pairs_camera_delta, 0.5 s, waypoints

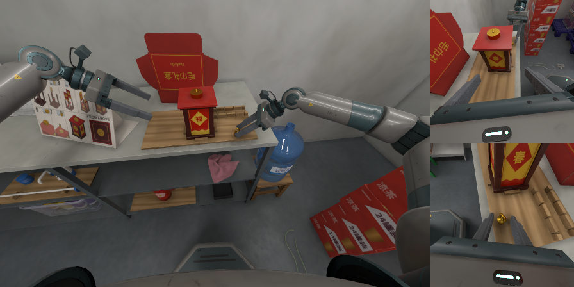R 112 -61 681, -65 39 65, 22 -72 65, 48. L -255 -142 539, 72 24 65, 33 70 -63, 128. Base. Camera 1350, 0 -67 -74

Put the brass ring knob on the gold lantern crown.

R: position x=-8 y=+7 z=+11 rotation rx=+0.3 ry=+0.7 rz=+0.6 | L: position x=-1 y=+0 z=-1 | base forward=+0 left=+0 turn_left=+0.0
